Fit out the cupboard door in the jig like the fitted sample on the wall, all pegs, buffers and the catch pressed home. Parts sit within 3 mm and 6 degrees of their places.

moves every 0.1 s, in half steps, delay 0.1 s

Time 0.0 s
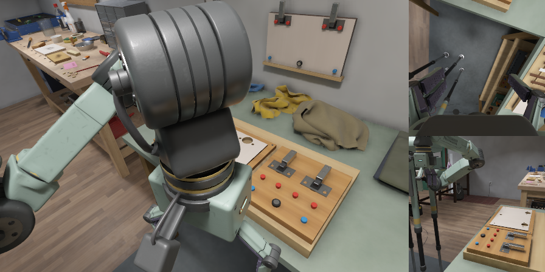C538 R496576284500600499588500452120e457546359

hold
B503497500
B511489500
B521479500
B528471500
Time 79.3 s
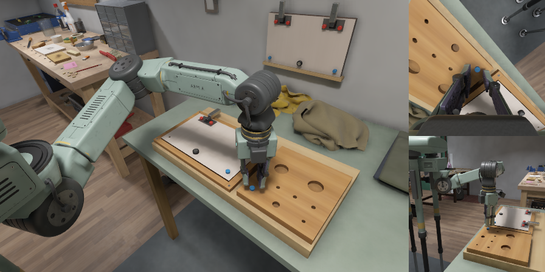C538 R521617349500600500400500500025e446563398

hold
hold
hold
R500518500
R498534501
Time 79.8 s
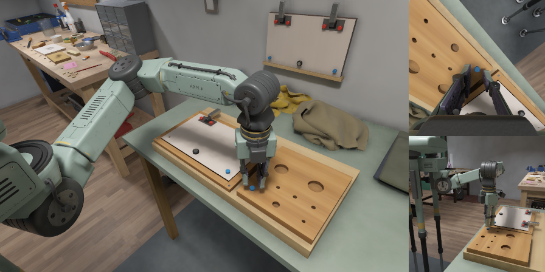C538 R521618349500600500400500500025e446563398

R497534499
R500522500500500500481
R500512500e500500500
hold
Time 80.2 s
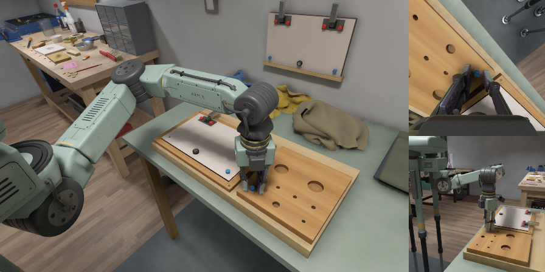C538 R521624349500600500400500500023e446566399

hold
R500500500
hold
hold
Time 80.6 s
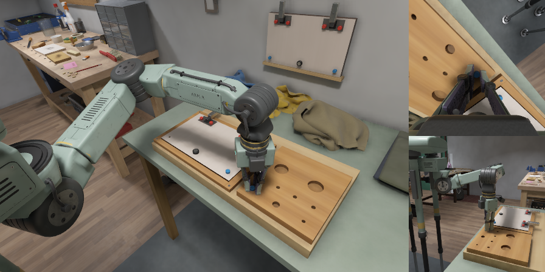C538 R521624349500600500400500500012e446566399

R500490500
R500480500
R500464500
R499456503
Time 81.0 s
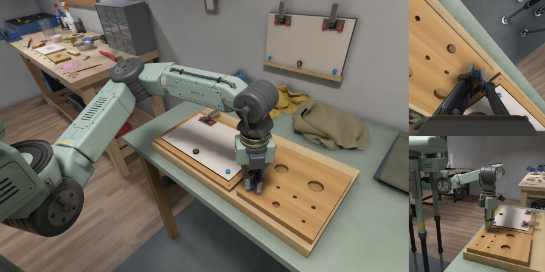C538 R521621349500600500400500500011e446565399

R488458512e483480501
R472472527e464484508
R455482547e440494518
R442490563e422506526
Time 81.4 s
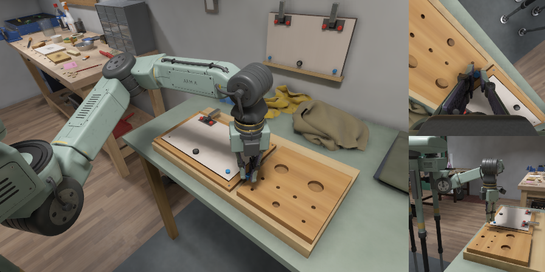C538 R517614353500600500400500500011e442562399

R427496576e405512527
R417500587e391514524
R412500591e386518517
R414500590e389520509
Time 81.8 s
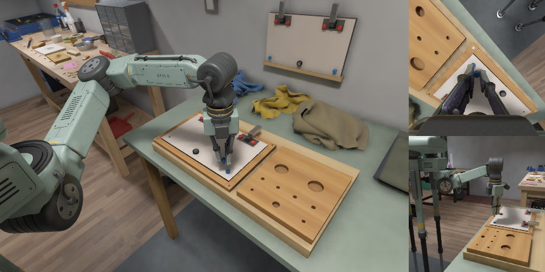C538 R501613369501600500400501500011e422564405

R412502591e390522502
R414500590499500503500e396514494
R413500593e392492480
R416500589e398488473
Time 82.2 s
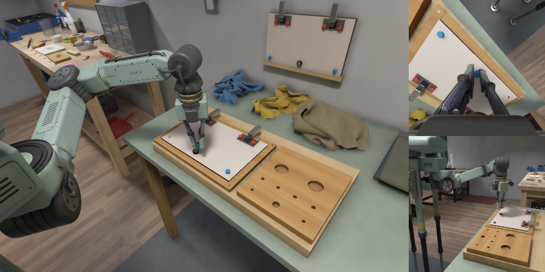C538 R483613388501600499400501500011e398568405

R412500591e406502472
R415500587e418518475
R426504578e434508476
R442506563e450484473
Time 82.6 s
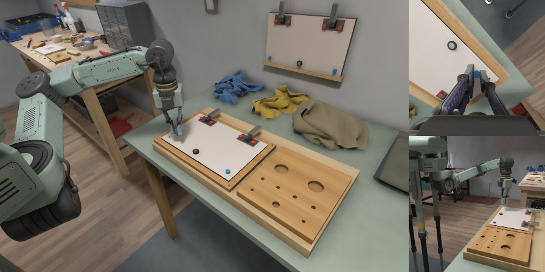C538 R465613407500600499400500500011e379569400

R458510546e465482478
R476514525e480496489
R489514511
R497510503
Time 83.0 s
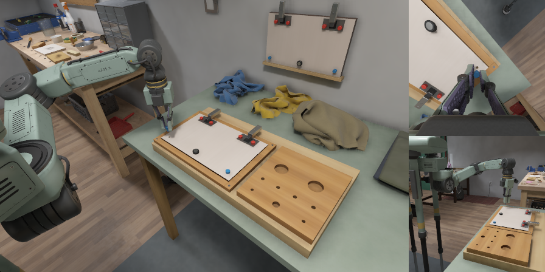C538 R457615415500600500400500500011e371567396

R500506500
hold
hold
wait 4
R502514499
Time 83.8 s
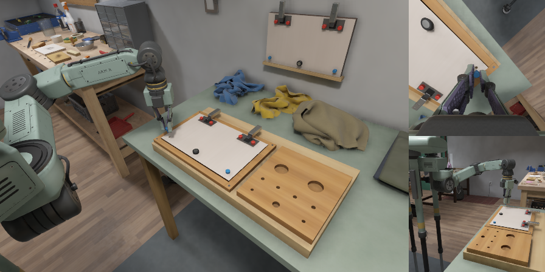C538 R457616415500600500400500500011e370568396

R503528501
R501528502
R500520500
R499516498
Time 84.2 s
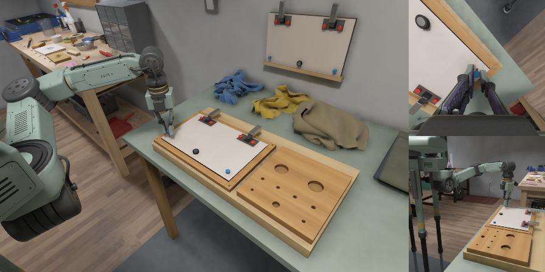C538 R458621415500600500400500500011e370570396

R500514500
hold
R500502500
hold
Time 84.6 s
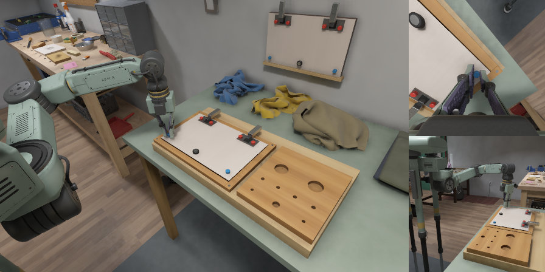C538 R458623415500600500400500500011e370572397

hold
R500508500e499496498
R500516500
R500522500
R500526500
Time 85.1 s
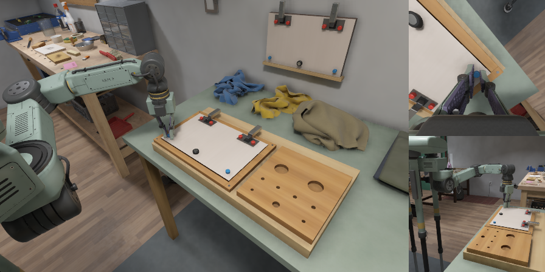C538 R457624415500600500400500500011e370572396

R500528500
hold
R501518502
R503506501
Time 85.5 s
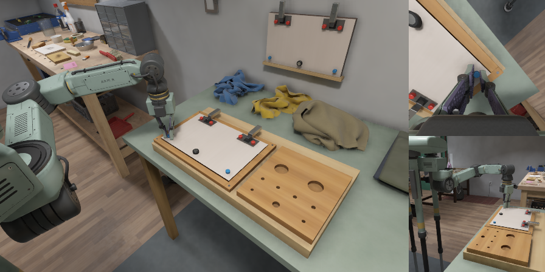C538 R457625415500600501400500500011e370572396

R502500499
R502496499
R500494500
hold
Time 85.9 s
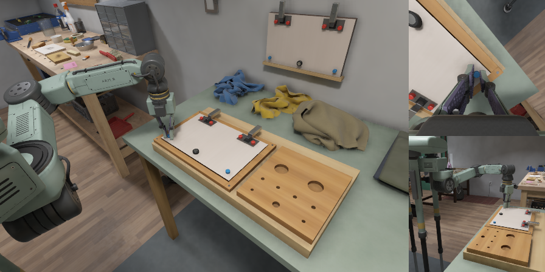C538 R457625415500600500400500500011e370572396

hold
hold
R502496499500500500511
hold
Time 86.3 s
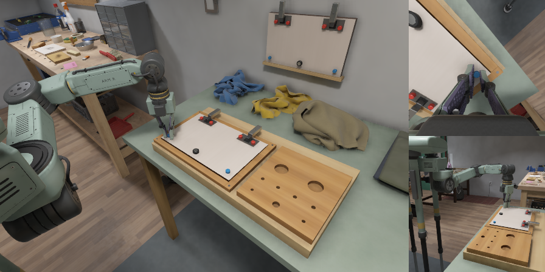C538 R457625415500600500400500500011e370572396

hold
hold
R498492501
R500474500e498484496
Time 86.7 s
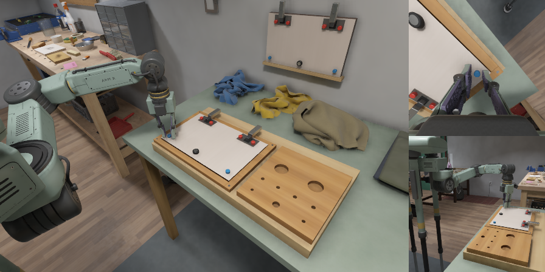C538 R458624415500600500400500500022e370572397

R497452497500500500523e500474494
R492430492e498466490
R485418485e491462484
R477414477e484458478
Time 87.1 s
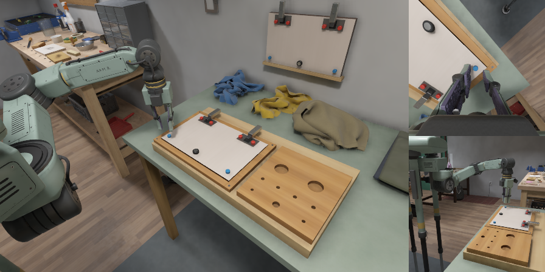C538 R456612414500600500400500500029e370567395

R474428474e482466477
R475448476e481478480
R482472482e486490486
R489486489e492494492
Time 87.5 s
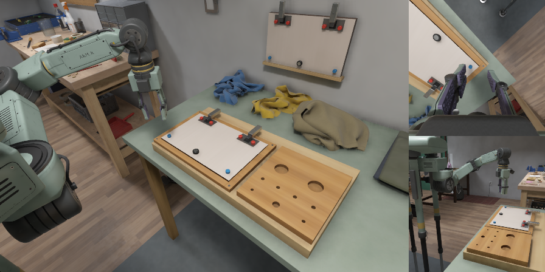C538 R451599409500600500400500500045e367560391

hold
hold
hold
R500500500
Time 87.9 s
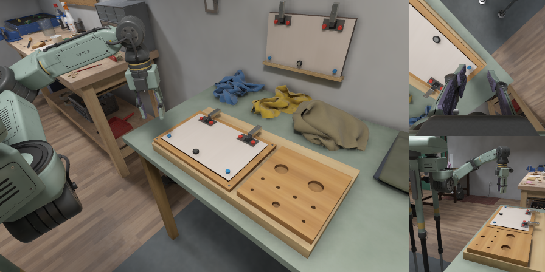C538 R451598408500600500400500500045e366559390

hold
hold
hold
hold
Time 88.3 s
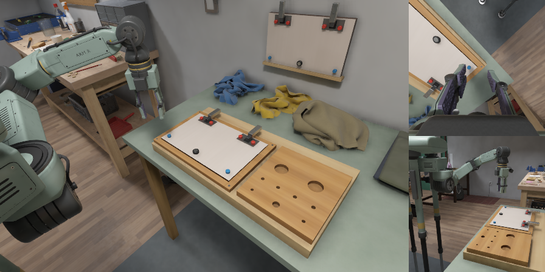C538 R450598408500600500400500500045e366559390

hold
hold
hold
hold
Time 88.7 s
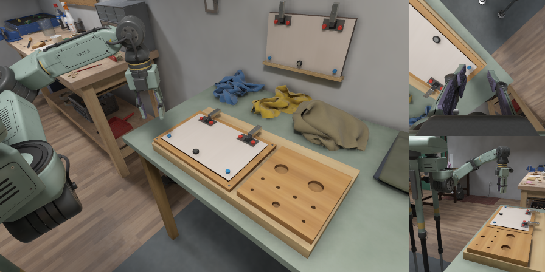C538 R450598408500600500400500500045e366559390

done
